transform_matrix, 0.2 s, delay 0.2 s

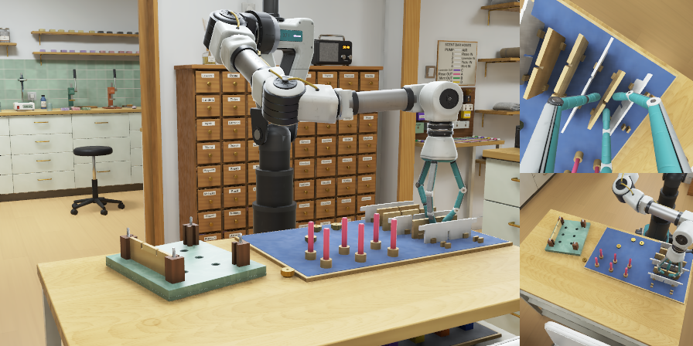R 605 24 811, 0 0 -100, 98 -18 0, 28, tips 0 -20 200, 18 10 200, -18 10 199. Base. Camera 1464 -1134 1145, -80 58 -16, 59 81 0
matrix: 0.177 0.984 -0.001 0.605 0.984 -0.177 0.003 0.024 0.003 -0.002 -1.000 0.811; gripper: 0.028; thumb: 0.000 -0.020 0.200; index: 0.018 0.010 0.200; middle: -0.018 0.010 0.199
base: 0.000 0.000 0.000

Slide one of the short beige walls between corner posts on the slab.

matrix: 0.177 0.984 0.001 0.606 0.984 -0.177 0.004 0.024 0.004 0.000 -1.000 0.799; thumb: 0.000 -0.021 0.200; index: 0.017 0.010 0.200; middle: -0.018 0.011 0.199
